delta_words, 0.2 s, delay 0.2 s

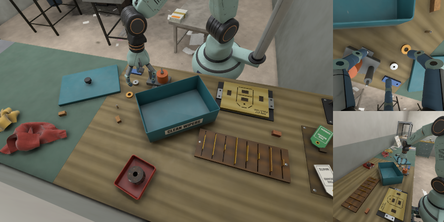R -154 530 529, -10 99 -7, -96 -8 26, 99, tips 0 -61 147, 48 28 147, -48 28 147. Base. Camera 619, -5 84 54, 100 6 0

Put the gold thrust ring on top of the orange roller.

R left 62 down 48 near 27 tipaway 4 ccw 7 tipright 6 close 31t500513500i484491492m516491492 B500500500
